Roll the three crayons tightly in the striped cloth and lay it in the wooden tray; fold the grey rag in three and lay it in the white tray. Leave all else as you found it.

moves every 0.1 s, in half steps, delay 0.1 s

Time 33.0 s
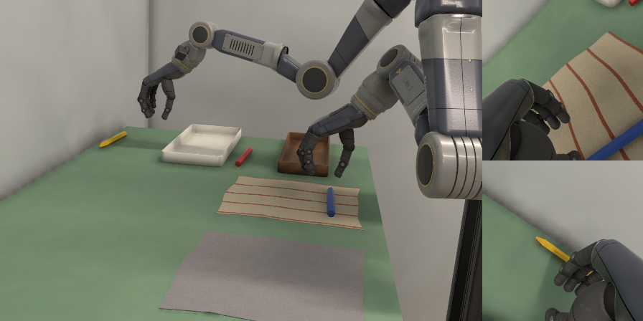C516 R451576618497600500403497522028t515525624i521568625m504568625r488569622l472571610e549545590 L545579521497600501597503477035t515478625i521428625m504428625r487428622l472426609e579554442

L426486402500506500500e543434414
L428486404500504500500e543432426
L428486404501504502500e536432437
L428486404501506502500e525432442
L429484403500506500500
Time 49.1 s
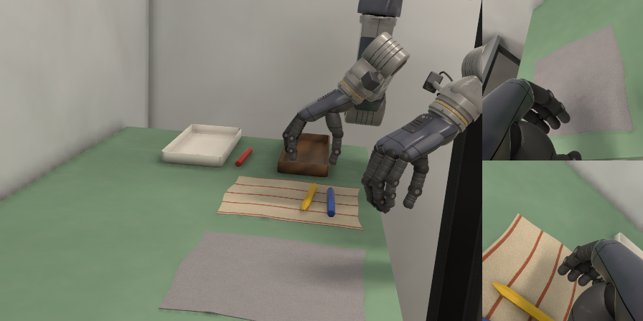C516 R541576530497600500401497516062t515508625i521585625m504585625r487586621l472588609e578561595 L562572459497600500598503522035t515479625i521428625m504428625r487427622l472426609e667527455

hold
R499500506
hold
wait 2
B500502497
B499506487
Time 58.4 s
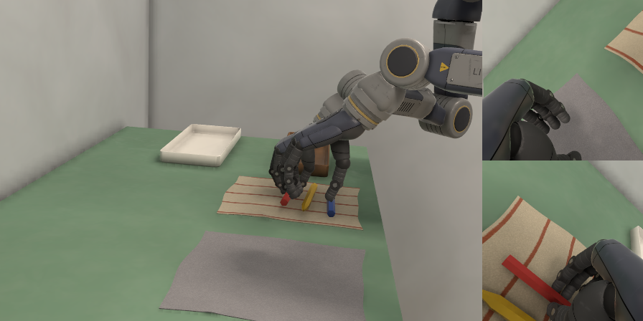C516 R531595534497600501401497515011t516532625i521558625m504557625r487554621l473554610e621561577 L533572466497600501595503470035t515479625i521428625m504428625r487427622l472426609e622527410

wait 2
Rt499507498i500497499m500498499r500499500 Lt500501500i500498500m500499500r500499499l501498500
R503496501t500501500i500499500m500499500r500500501
Rt500498500i500502500m500502500r500502500l500502500 Lr500499500l500499500
R501492502t500497500i500503500m500503500r500503500l500503500
R501472502t500497500i500504500m500504500r500504499l500505500
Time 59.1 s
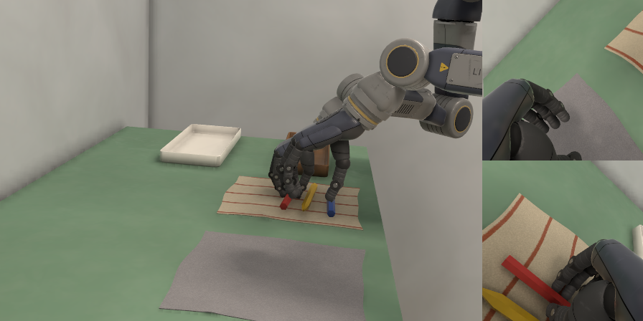C516 R531596534497600501401497515013t516530625i521559625m504558625r487555622l473555610e621561577 L533572466497600501595503470037t515479625i521426625m504427625r487427621l473424609e622527410

R508454505t500493500i500508500m500509500r500512500l500509500
R531450516500496500500t500491499i500511500m500513500l500515500
R559458534500492500500r500514500 L505500504
R583476549500490500500l500510500 L514504519e510522520
R598494559500488500500i500502500l500506500 L526512541500502500500e517542539
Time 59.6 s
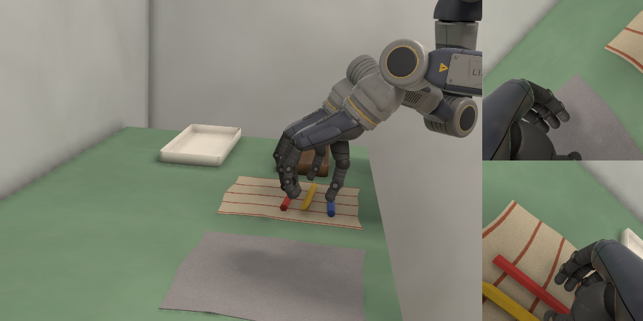C516 R537586538497600501401497513035t516522624i521571625m504571625r487568621l473570610e626560578 L533572466498600501595503470038t515479625i521426625m504427625r487426622l472424609e622527410

R599500560500486500500 L538520564
R592500556500488500500 L548526583498502501500
R570500543500492500500 L551530593498504501500
R547500530500494500500 L554530596500504500500e496530531
R523500514 L552530590500504500500e487528525
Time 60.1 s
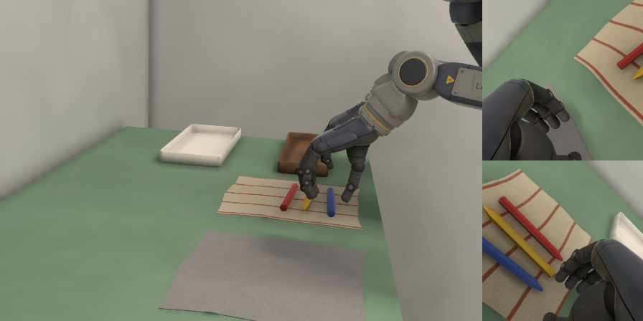C516 R561585552497600500400497502038t515520624i521573625m504573625r487574621l473576610e659548585 L544578484497600501595503468038t515479625i521426625m504427625r487426622l472424609e627538421

L547528582500504500500e483528525
L535522563e483524522
R500500500 L525514543
L514508522
hold
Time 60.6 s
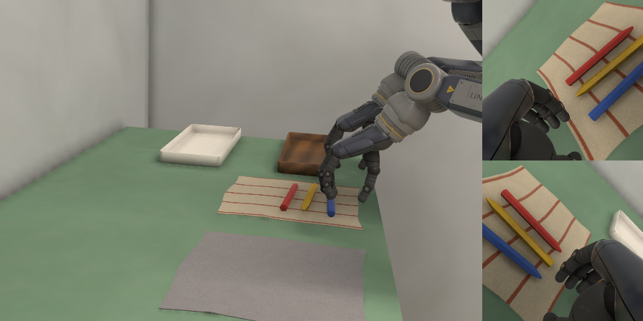C516 R564585554497600500400497501038t515520624i521573625m504573625r487574621l473576610e663545587 L554585502497600501594503466038t515479625i521426625m504427625r487426622l472424609e623544427

hold
hold
hold
R500520500 L500518500500502500500
R500538500 L500538500
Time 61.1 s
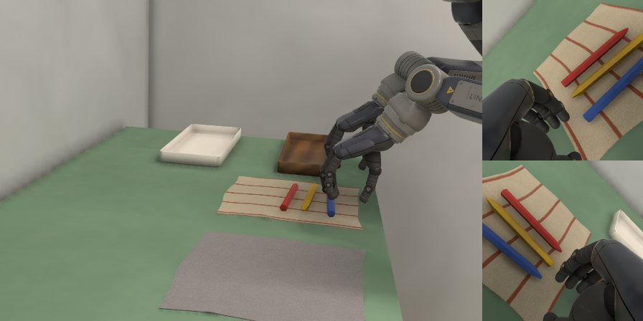C516 R564585554497600500400497501038t515520624i521573625m504573625r487574621l473576610e663545587 L555585504497600501594503466038t515479625i521426625m504427625r487426622l472424609e623545428

R503542501 L500542500
R502538499 L500538500
R500534500 L502534499
R500528500 L502528499
R500516500 L500516500
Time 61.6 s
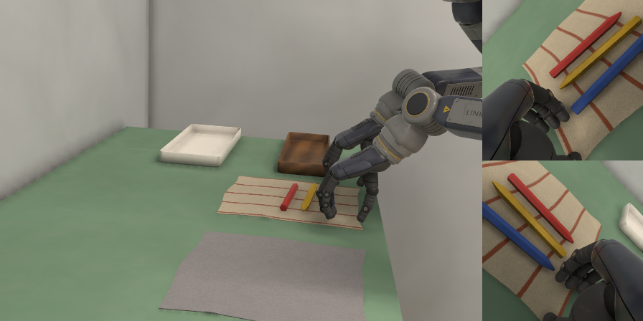C516 R564595553497600500400497501038t515520624i521573625m504573625r487574621l473576610e664544586 L555595504497600501594503465038t515479625i521426625m504427625r487426622l472424609e624544427

hold
Rt500501501
Rt499501501 Lt501500500
Rt499504500i500497500m500496500r500497500l500498500 Lt501495500i500504500m500504500r500505500l500504500
R498504501t500505500i500496500m500495500r500496500l500497500 L498506501i500505500m500505500l500505500
R496504500t500506500i500496500m500495500r500496500 L497506502t501495500i500505500m500505500r500506500l500505500
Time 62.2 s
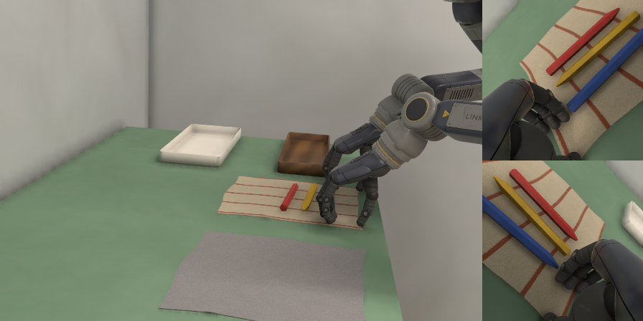C516 R564597553497600500400497501036t515520624i521572625m504571625r487572621l473575610e663544586 L555597504497600501594503465035t514479624i521428625m504429625r487429622l472426609e624544427

R494504502i500496500m500495500r500496500l500497500 L494506502t501495500i500505500m500505500r500506500l500505500
R494504502t500506500i500496500m500495500r500496500l500496500 L493506500t501495500i500505500m500505500r500506500l500505500
R494504502t500506499i500496500m500495500r500496500l500496500 L493506500t501495500i500505500m500505500r500506500l500505500
R494504502t500507499i500496500m500495500r500496500l500495500 L494506502t501494500i500505500m500505500r500506500l501506500
R492504503t500506500i500496500m500495500r500496500l500495500 L494506502t501494500i500505500m500505500r500506500l501506500
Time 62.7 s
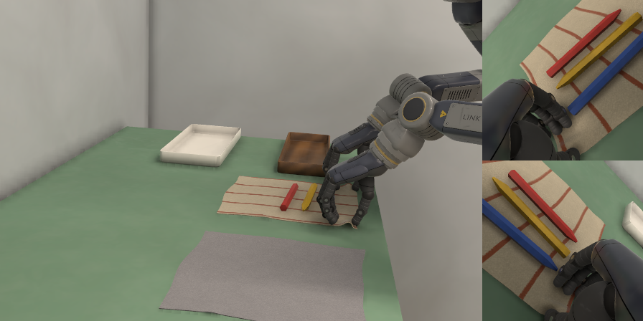C516 R563597553497600500400497501024t515525625i521565625m504563625r487566621l472569610e662545586 L554597505497600501594503465023t514474625i521436625m504437625r487438622l472434609e623545428

R491502501500500500500i500496500m500495500r500496500l500494500 L494506502t501494500i500505500m500505500r500506500l500506500
R493502500t500504500i500496500m500495500r500496500l500494499 L493506500t501494500i500505500m500505500r500506500l500505500
R494504502t500506500i500496500m500495500r500496500l500494499 L491506501t500494500i500505500m500505500r500506500l500505500
R494504502t500506500i500496500m500495500r500496500l500494500 L492506503t500494500i500506500m500505500r500506500l500506500
R494504502t500506500i500496500m500495500r500496500 L494506502t500494500i500506500m500505500r500506499l500506500
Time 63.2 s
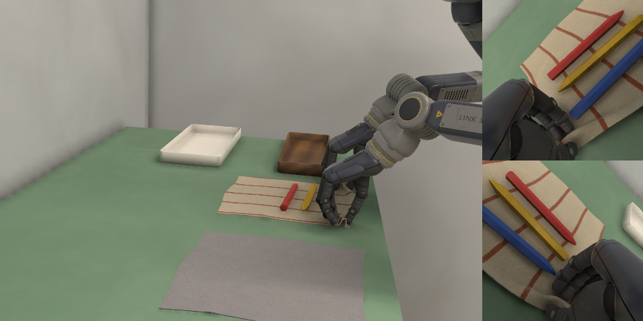C516 R561597553497600500400497501011t515531625i521559625m504556625r487560621l472560609e661546585 L552597505497600501594503465007t514467625i521444626m504445625r487447622l472443609e623546430

R494504502t500507499i500495500m500495500r500496500l500495500 L496506500t501493500i500506500m500505500r500505499l500506500
R494504502t500508499i500495500m500494500r500496500l500494500 L494506502t501493500i500506499m500505500l500505500
R494504502i500495500m500495499r500496500l500494500 L494506502t501492500i500506499m500505500e493502500
R496504500t500505500i500495500m500496500r500496500l501495500 L494506502t501493499i500503499m500501499e493502500
R497504499t500506500i500494499r500495500l501496500 L494508499t502489496i500506498m501502498e496500500
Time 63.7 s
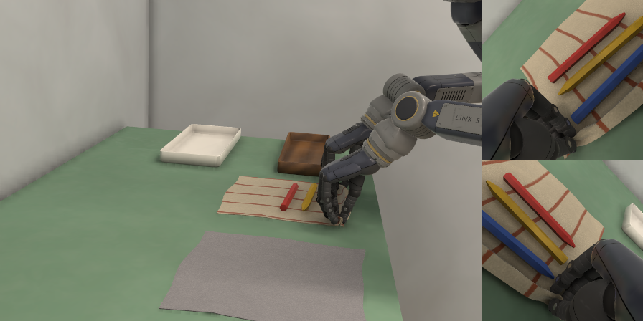C516 R560597554497600500400497501000t515537625i521553626m504549626r487554621l472552609e659547585 L551597506497600501594503465000t514463626i521450626m504451626r487453621l472451610e622547430

R498504501t500508499i500494498r500495500 Lt502484495i499509497m501504498
Rt500507498i499496499m500498499r500495500 Lt502484494
Rt501512496i499494498m501496498 Lt502484495
Rt501515494i499492497m501495497 Lm500504498
hold
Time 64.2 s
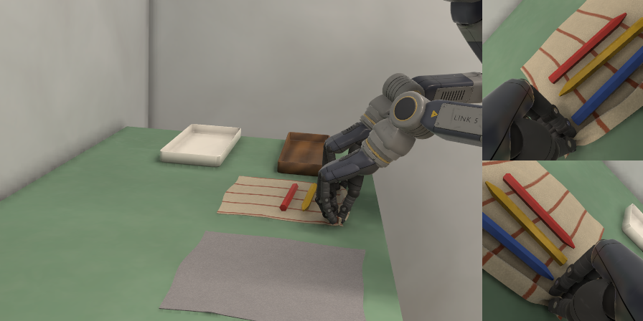C516 R559597553497600500400497501000t515537626i521551626m504548626r487547621l473549609e659547585 L551597506497600501594503465000t514462626i521450626m504451626r487453621l472451610e621547430

hold
R500502500t501516495 L499504498
R498488504m500496498 L497490499
R496472505 L494474499
R496464505 L493464500
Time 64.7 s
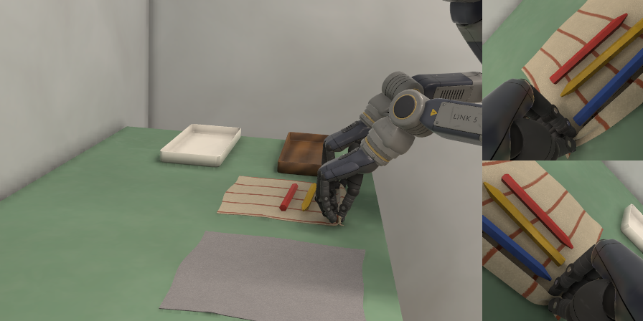C516 R559595554497600500400497501000t515538625i522551626m504548626r487547621l473549609e659548585 L550595506497600501594503465000t514462626i521450626m504451626r487453621l472451610e621547431

R496466505 L493466500
R498478504 L498480501
hold
hold
L500500500
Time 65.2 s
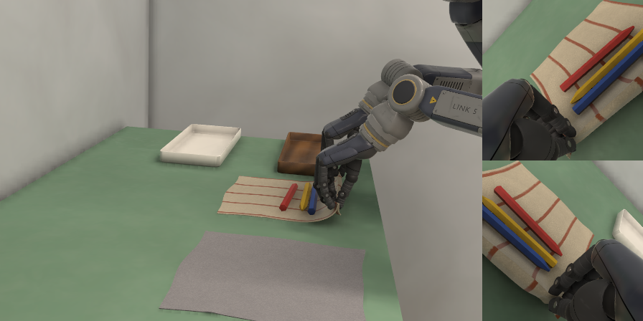C516 R558590555497600500400497501000t515538625i522551626m504548626r487547621l473549609e658548585 L549590506497600501594503465000t514462626i521450626m504451626r487453621l472451610e621548432

hold
hold
hold
L500500500
hold
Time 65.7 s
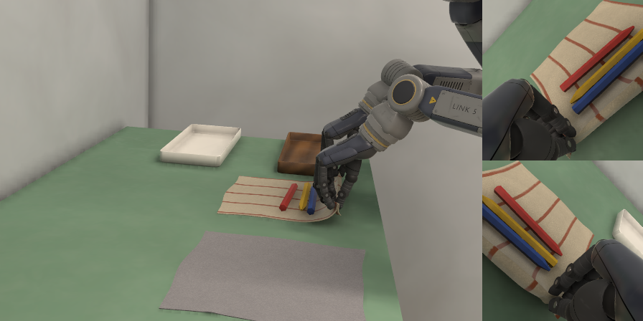C516 R558590555497600500400497501000t515538625i522551626m504548626r487547621l473549609e658548585 L549590506497600501594503465000t514462626i521450626m504451626r487453621l472451610e621548432

hold
hold
hold
hold
hold
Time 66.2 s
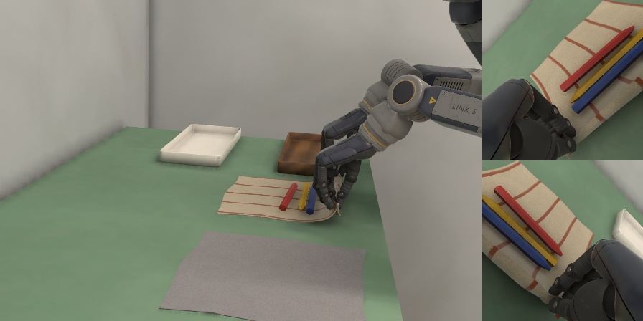C516 R558590555497600500400497501000t515538625i522551626m504548626r487547621l473549609e658548585 L549590506497600501594503465000t514462626i521450626m504451626r487453621l472451610e621548432

R480498506499500491500 L481498503497500492500
R459496509498500482500t501516495i498492497 L459496507497500483500t502483494i499509497
R447494510496500479500 L447494510496500479500
R445496511496500479500 L445496511495500477500
R446498512496500479500i499491497 L445498511496500479500
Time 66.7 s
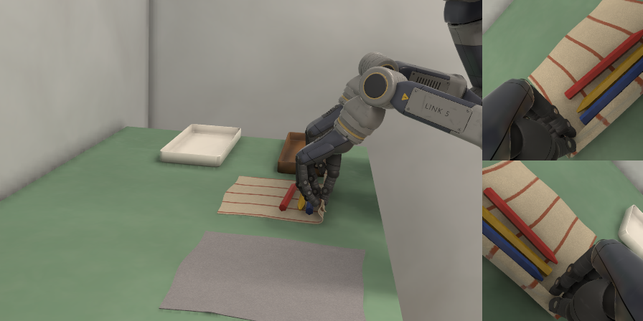C516 R550589556509600498400509501000t515538625i521551626m503548626r487547621l473549609e645555580 L540589507509600499593491465000t514463626i521451625m504451626r487453621l472451610e616555444

R448502511496500479500 L447502510497500481500
R449504509497500481500 L449504509497500483500
R449506509498500485500 L450506508497500483500
R451508509498500489500 L453508508497500488500
R454512510499500491500 L456510509497500492500
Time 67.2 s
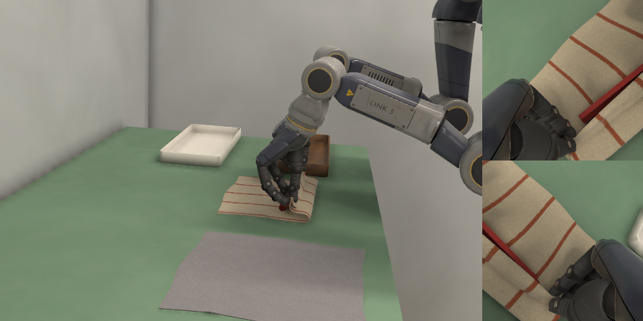C516 R535590559527596495404527500000t515538626i521551626m503548626r487547621l473549609e620561574 L526590510528596496590473466000t514463626i521451625m504451626r487453621l472451610e605561475

R460514508499500498500 L459516507499500498500
R467518507502500506500 L465518505502500506500e487494527
R479520504502500515500 L478520502502500515500e510502496
R491518501504500521500 L493520500502500522500
R511512498503500519500 L510514496503500519500
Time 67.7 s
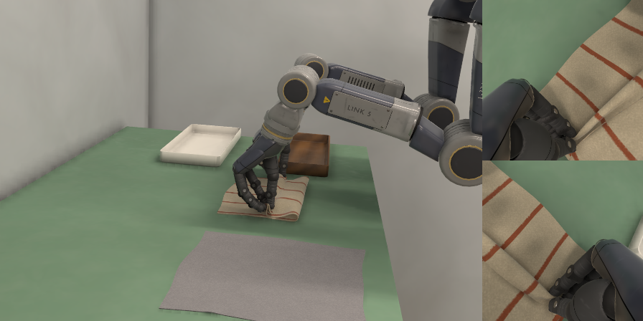C516 R526595561523597495403523500000t515538626i521551626m503548626r487547621l473549609e613561573 L517595512524597496591476465000t514463626i521451625m504451626r487453621l472451610e599559485

R524504497502500515500 L523504495502500515500
R530500495 L529500494502500511500
R527500495 L529500494
R517500497 L518500495
hold
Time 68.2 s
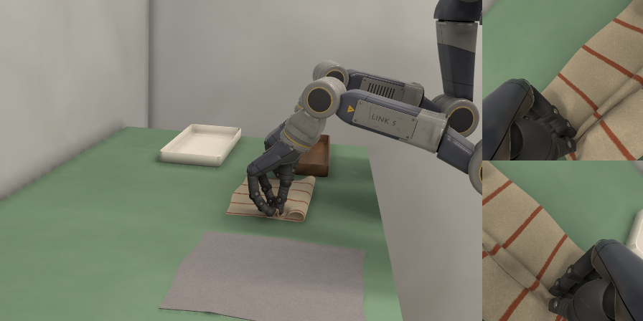C516 R531596560515599497401515500000t515538626i521551626m503548626r487547621l473549609e624561575 L522596511514599498593486465000t514463626i521451625m504451626r487453621l472451610e607561471

hold
hold
R503500501501500502500
hold
hold
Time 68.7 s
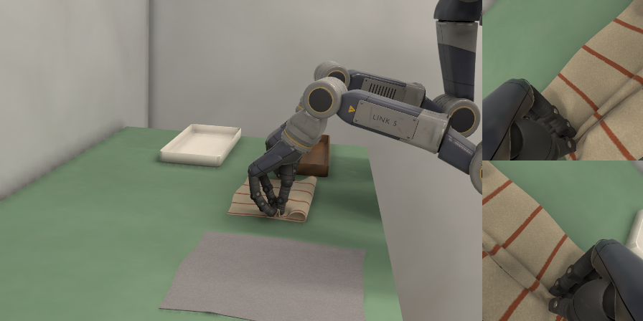C516 R531596560514599497401514500000t515538626i521551626m503548626r487547621l473549609e624560575 L522596511514599498593486465000t514463626i521451625m504451626r487453621l472451610e607561470

R501498502
hold
Rt501514495i499494498m501497498r500502501l499502500 Lt502485495i500506498m500501499r500498501l500498500
R503498501t501503498i500503500m500507500r500509501l498511501 L502498499t502496498i500496501m500493500r500490501l499491501
R500496500t500491499i500515501m500517500r499521502l499517501 L500496500t501509499i500484502m500484500r499483501l499481500
R496496500t500486499i500517500m500522501r499519500l500520500 L497496499t501513499i499484500r500482500l500480500
R496490500t500486500i500517499m500514499r501513499l501513499 L496488500t500514500i500482500m500486500r501489499l501487499
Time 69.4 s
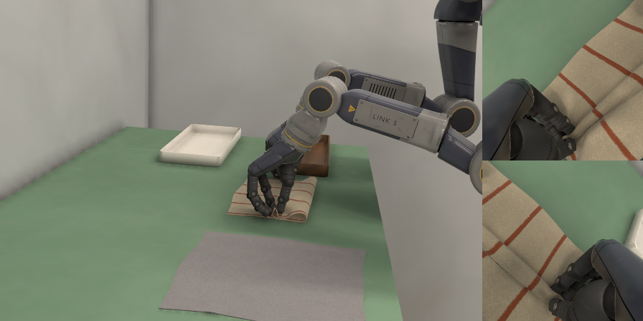C516 R531596560514599497401514500008t515535624i521558627m504559626r487561623l471562610e624560575 L522596511514599498593486465008t515465625i521443627m504441625r487441622l471438610e607561470

R497480499500500504500t500492500i500508498m500506499r501506499l501507499 L497476502500500504500i500491499r501492499l501494499
R502464496502502511500 L499460498504498510500t500503500
R512448490503502517500 L501444490506498513500i500500499
R531454471503504524500 L501434468507494515500
R556476446503508531500 L498436440510486512500
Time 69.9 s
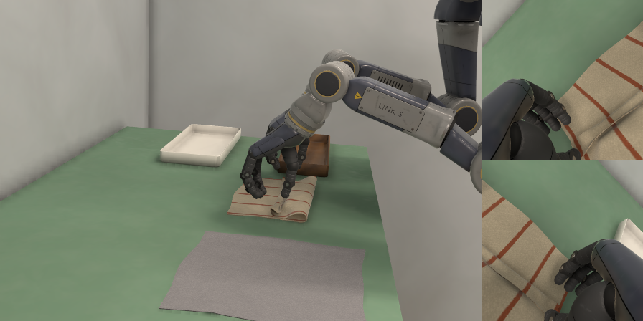C516 R531587559504600499400504502030t515524624i521569625m504569625r487570622l472572609e626560575 L521586509507600501594494466030t515476625i521431626m504431625r488430621l472429609e608561470

R572492431505512537500 L497448431513484509500
R578498425505512537500 L497462443509486506500
R568500431501510532500 L498478466505492504500
R548502449502506525500 L499490487
R530502469501504516500
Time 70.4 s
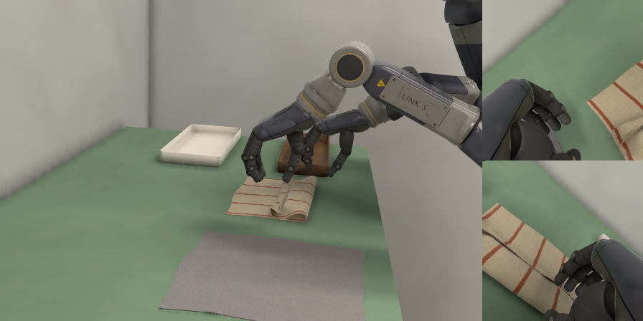C516 R548585541474596503404473511031t515524624i521569625m504569625r487570622l472572609e647554586 L519575496499600509597503477030t515476625i521431625m504431625r488430621l472429609e611560465

L500500500500500500500
R503500498
hold
hold
Rt504502500i500504501m500501500
Rt528516497i501521501m500512503r500505501l500501500
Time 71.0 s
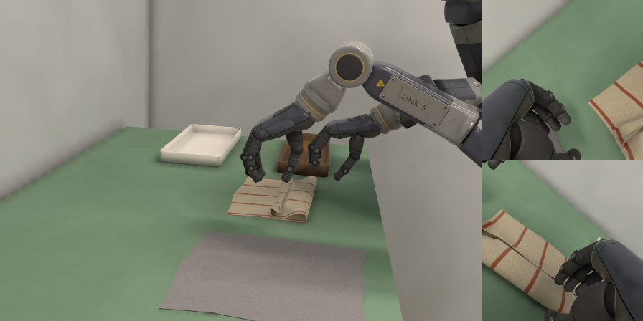C516 R550585538469595504406469512031t515524624i521569625m504569625r487570622l472572609e648553588 L519575496499600509597503477030t515476625i521431625m504431625r488430621l472429609e611560465

Rt547535485i503548492m500542502r499520503l497511499
Rt547553469i504558480m500561493r497548495l493525495
Rt521560457i504546476m501567475r496559482l489542482
Rt494549462i502525482r496551474l491538478
Rt484528479
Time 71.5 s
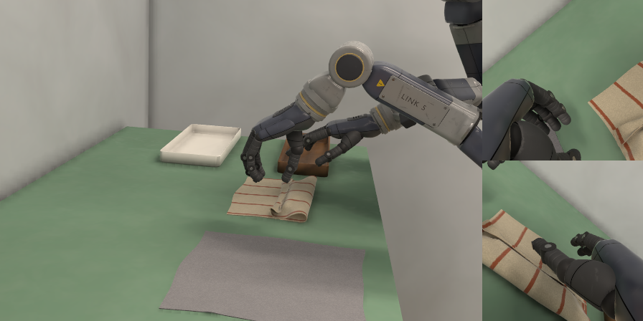C516 R550585539469595504406469512037t572585588i526634606m504641614r484625614l463606600e648553587 L519575496499600509597503476030t515476625i521431625m504431625r488430621l472429609e611560465

Rt490510494i501507494m500507493l498510490
Rt494503499i501505495r500504496
R504510491499500503500m500501498
R503528475498498508500t498501499i500502497
R504548455497498514500i500502497m500500499
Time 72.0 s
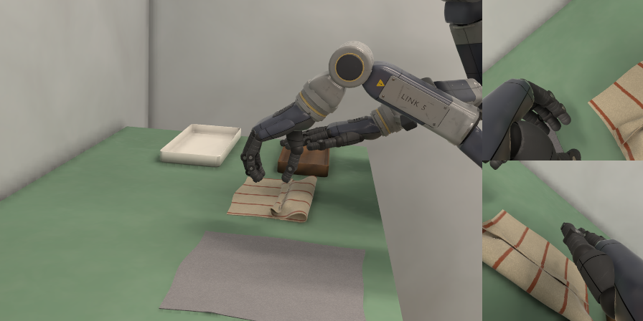C516 R550587537468595504406468512029t555603575i527642599m504653603r482645597l460622585e648553588 L519575496499600509597503476030t515476625i521431625m504431625r488430621l472429609e611560465

R504566436496496519500e462516500
R503572434495496522500
R503566444495496518500
R501554464496498512500i500502497
R500546481
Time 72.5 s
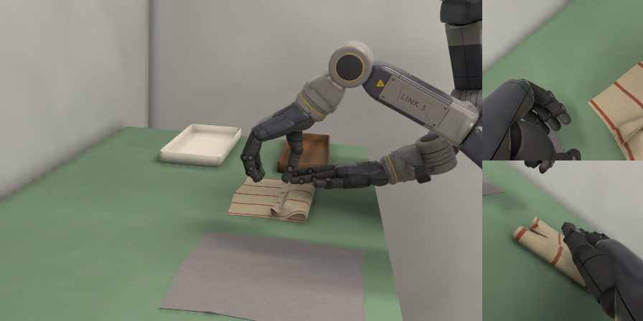C516 R550604522453588499412453511029t555604575i526641600m504653601r482645597l460622585e639557587 L519575496499600509597503476030t515476625i521431625m504431625r488430621l472429609e611560465

R492536495
R482526502
R471518506
R460508508
R454506510500500500500i501502497l501500501
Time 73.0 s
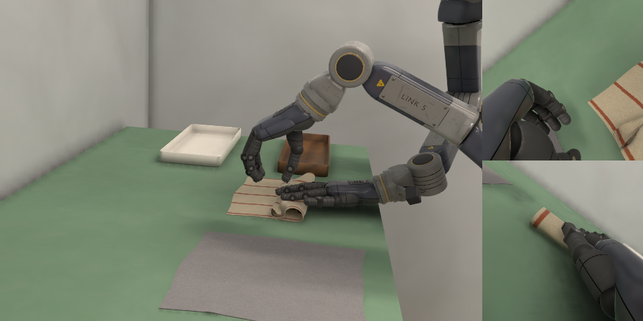C516 R544611521451587499413451511029t555604575i526642599m504653601r482645597l460623584e633559584 L519575496499600509597503476030t515476625i521431625m504431625r488430621l472429609e611560465

R450504510i501502496
R448504511i501502497
R448504511i501502496l500498503
R450502510i501502496l500497503
R448502511i501502496
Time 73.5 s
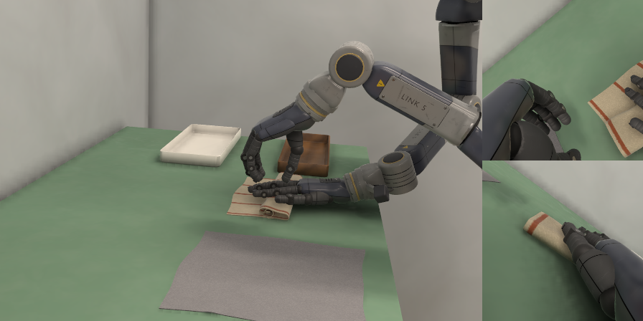C516 R530612524450587499414451511030t555604574i527643598m504653601r482645597l460625583e628560581 L519575496499600509597503476030t515476625i521431625m504431625r488430621l472429609e611560465

R448502511i500502498
R448502511i500501498l500499501
R456494509t501500501i500501498l500501499
R471480506
R490466504i500500501
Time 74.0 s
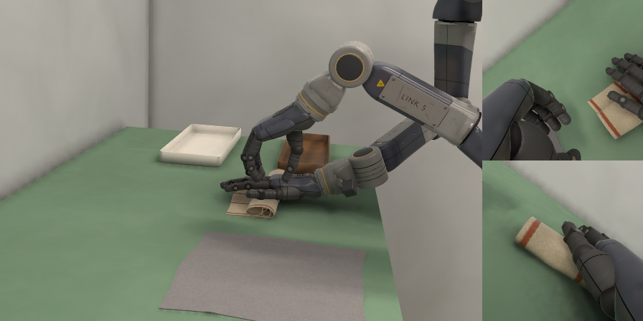C516 R517610526451587499413452511030t556604574i527644596m504653601r482645597l460622586e621561577 L519575496499600509597503476030t515476625i521431625m504431625r488430621l472429609e611560465

R512456500
R541466493
R572486487
R581498487i500501499
R568502488
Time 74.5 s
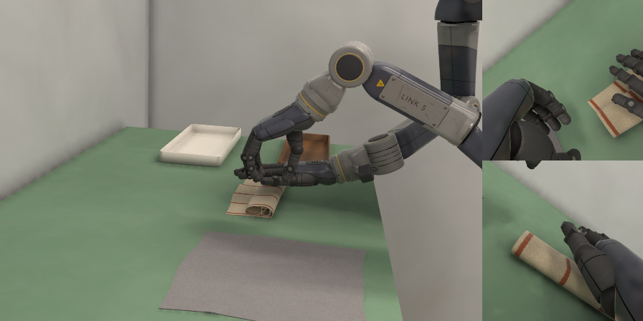C516 R527603524451587499413452511030t556604574i527644597m504653601r482645597l460623585e627560579 L519575496499600509597503476030t515476625i521431625m504431625r488430621l472429609e611560465

R542502492
Ri500501499
hold
hold
hold
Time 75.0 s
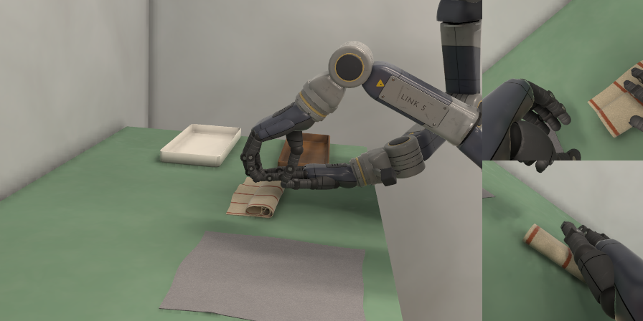C516 R534604523451587499413451511030t556604574i527645595m504653601r482645597l460623585e631559582 L519575496499600509597503476030t515476625i521431625m504431625r488430621l472429609e611560465

R504514500 Lt500508500i500492500m500492500r500492500l501492500
R504530500 Lt500516500i500483500m500484500r500485501l500483500
R497534499 Lt500523500i500476500m500477500r500479501l500480499
R488530503 Lt500525500i500474500m500476500r500478501l500480495
R474520507 Lt500522498i500482499m500478499r500478499l501486494
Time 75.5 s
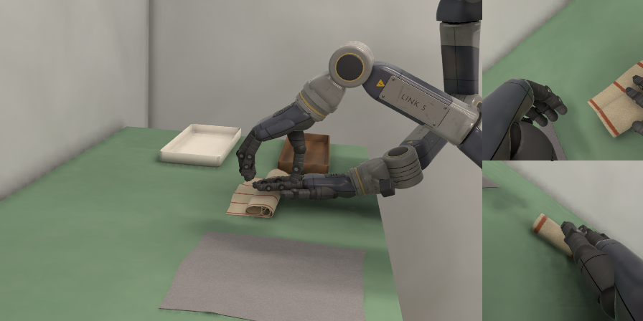C516 R534610523451587499413451511031t556604574i527645595m504653601r482645597l460623585e630560581 L519575496499600509597503476069t515495625i521410626m504411626r488412622l472409609e611560465

R460510508 Li500490499l500491496
R453504508 Li500496499m500494500
R451502509 Ll499494497
R450502510
R450502510l499497503
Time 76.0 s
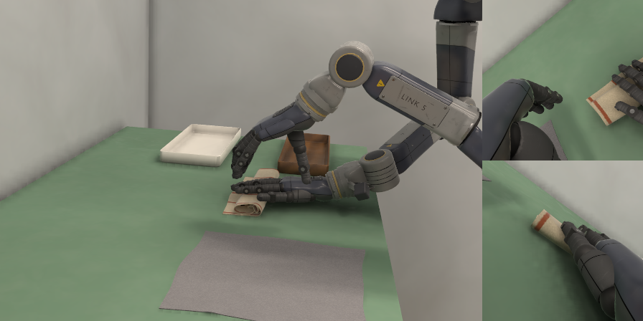C516 R523612525451587499414451511031t556604574i527645595m504653601r482645597l460624583e624560578 L519575496499600509597503476096t515512623i521395624m504394625r487394621l472397603e611560465

R450500510t499500500l499497504
R450500510
R451502512l500498502
R454500510
R467484507
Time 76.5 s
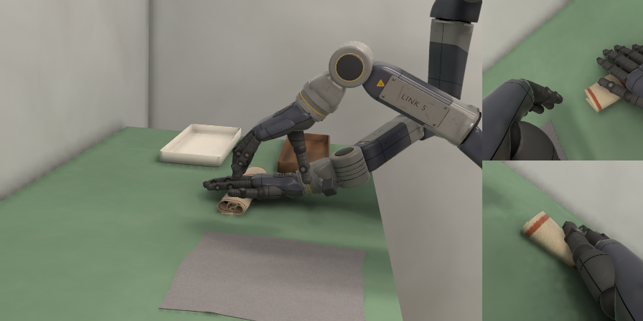C516 R508611528451587499413451511030t555604573i527645595m504653601r482645597l460621587e615561575 L519575496499600509597503476096t515512623i521396625m504394626r487394621l472396602e611560465

R483466506t500499502l500501499
R495452510499500498500l500502498
R504448521499500491500t501500500 L502500503
R509446549498500482500 L491502513
R513446577496502472500 L477508527
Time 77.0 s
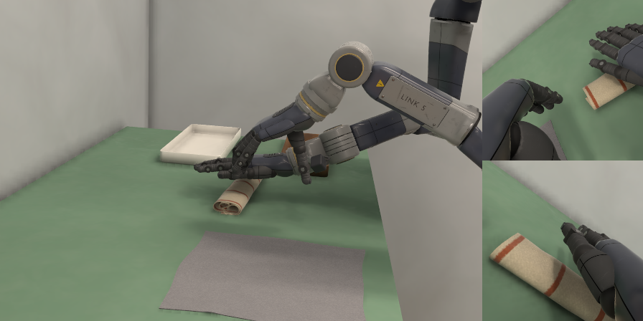C516 R505601532456590498411456511031t556604575i527645595m504653601r482645597l460623585e615561575 L519575496499600509597503477096t515512623i521396625m504394626r487394621l472396602e611560465

R514444590496500467500 L460512542
R515442592495498465500t499500500 L450516553
R516442589495498465500 L449518554
R515446583496498467500 L451518550e468490562
R513458565497498473500 L462512538
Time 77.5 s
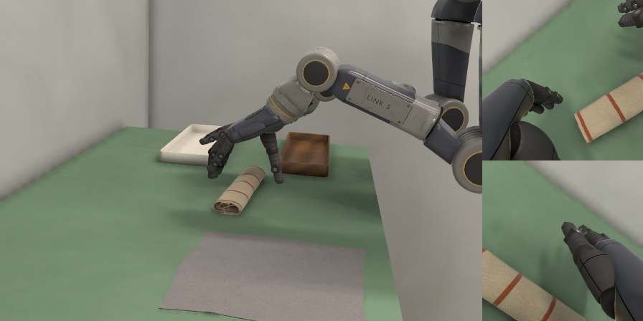C516 R510586556484599494402485513031t555604574i527645595m504653601r482645597l460623585e618561575 L507580508500600509597502476096t515512623i521396625m504394626r488394621l472396602e602560479

R511470543497498481500 L477508527
R507484522 L490504511
hold
hold
L502498499
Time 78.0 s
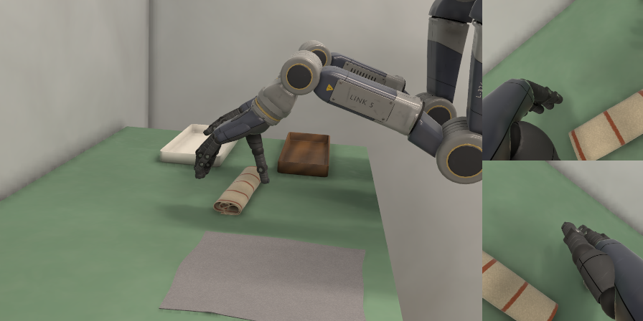C516 R512581565496600492401497512031t555604574i527645595m504653601r482645597l460623585e612560575 L502582513500600509597503476096t515512623i521396625m504394626r488394621l472396602e598559487

R502500499
hold
Rt504498501i499498502m500500501
Rt519481511i498490511m500493507r500498502
Rt522453530i496478520m500481516r502490510l502497504
Rt500425543i495469523m500466520r503481516l506492510
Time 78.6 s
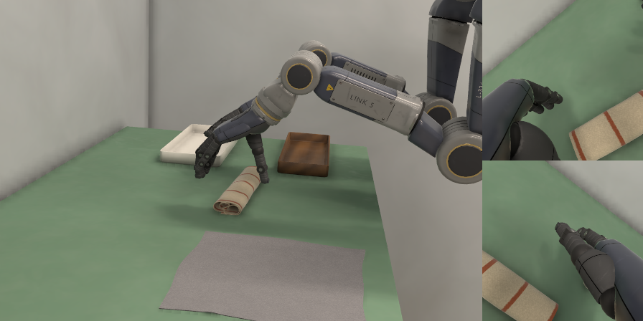C516 R512581564496600492401497512035t567594581i526639602m504650606r482644599l460623585e612560575 L502581513499600509597503477096t515512623i521396625m504394626r488394621l472396602e598559487

Rt456410540i496471518m500467515r504470519l510485514
Rt441429522i498481510m500475509r503478513l510485513
Rt458461506m500485503r502482508l506490508
Rt483480497r501491503
Rt491492497
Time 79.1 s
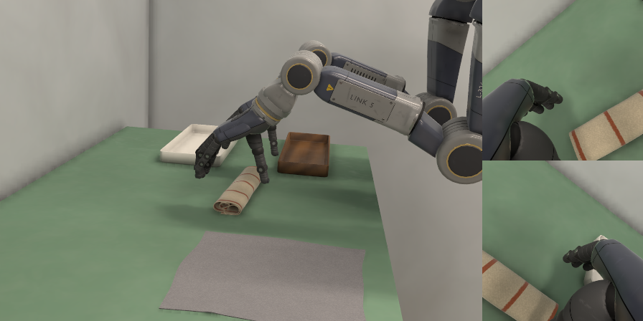C516 R512581564496600492401497512096t522494625i521606624m504608625r487611621l471606601e612560575 L502581513499600509597503477096t515512623i521396625m504394626r488394621l472396602e598559487

R503506501500502500500t494504500i500492501m500491500r500489500l501494503 L501506502t500491502i500509501m500508500r500509500l500506503
R505522504500506500500t495512501i500488501m500488500r500487500l501495502 L499522506500504500500i500512501m500512500r500513500l500509505
R508534505500506500500t499507501i500493500m500488500r500488500l500495503 L499534506500506500500t500492501i500507500m500511500
R507538503500504500500i500496500m500495500 L498536504501504502500t500495500i500502500m500504500l500505502
R504536502t500499500i500498500m500497500 L499536503i500501500m500502500
